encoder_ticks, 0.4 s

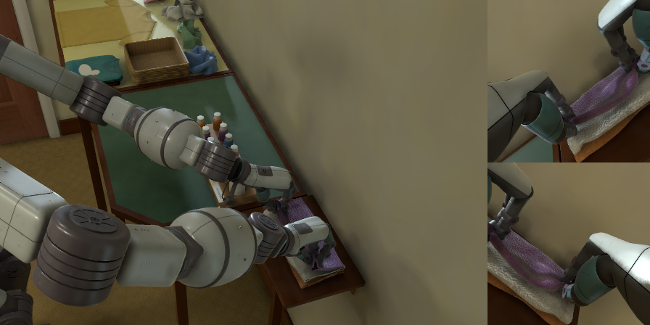R joints 112 57 -125 87 10 -17 92, 847 -416 68, 30 1 -95, 94 17 30, 1, tips 21 41 154, 30 62 155, 6 63 154. L joints 70 -2 -63 72 -4 -68 59, 833 -239 62, 29 1 -96, -95 12 -29, 2, tips 21 -40 154, 29 -63 155, 5 -63 154. Torso joints 490. Base. Camera 379 -1128 1134, 26 68 -68, 94 -33 3
3323,2702,621,3033,2161,1860,3092,1,21,41,154,30,62,155,6,63,154,2844,2029,1326,2872,2001,1271,2720,2,21,-40,154,29,-63,155,5,-63,154,490,0,0,2048

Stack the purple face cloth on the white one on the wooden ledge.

3383,2670,534,3022,2287,1878,3031,0,23,63,147,29,48,150,6,58,152,2870,2035,1304,2863,2070,1260,2724,0,23,-64,147,29,-49,150,6,-59,151,490,0,0,2048
